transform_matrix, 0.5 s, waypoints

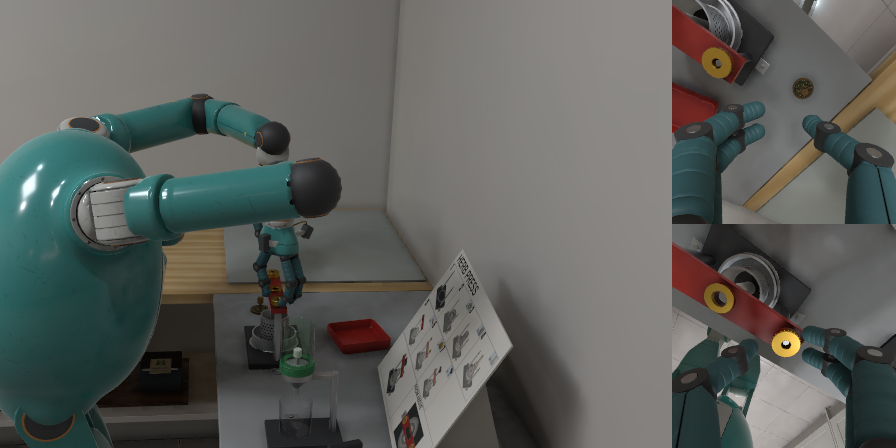R 352 -136 956, 1 0 -100, 39 -92 0, 41, tips 0 -33 147, 12 25 146, -12 25 146. L 411 81 981, 0 0 -100, -34 94 0, 34, tips 0 26 146, 12 -25 147, -12 -26 146. Base. Camera -222 -1668 1655, 39 86 -32, 92 -40 5
right matrix: 0.923 0.386 0.007 0.352 0.386 -0.923 0.002 -0.136 0.007 0.001 -1.000 0.956; gripper: 0.041; thumb: 0.000 -0.033 0.147; index: 0.012 0.025 0.146; middle: -0.012 0.025 0.146
left matrix: -0.942 -0.337 -0.003 0.411 -0.337 0.942 0.004 0.081 0.002 0.005 -1.000 0.981; gripper: 0.034; thumb: 0.000 0.026 0.146; index: 0.012 -0.025 0.147; middle: -0.012 -0.026 0.146
base: 0.000 0.000 0.000

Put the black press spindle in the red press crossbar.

right matrix: 0.766 0.643 0.009 0.361 0.643 -0.766 0.005 -0.167 0.011 0.002 -1.000 0.984; gripper: 0.033; thumb: 0.000 -0.026 0.146; middle: -0.012 0.024 0.146
left middle: -0.012 -0.025 0.146
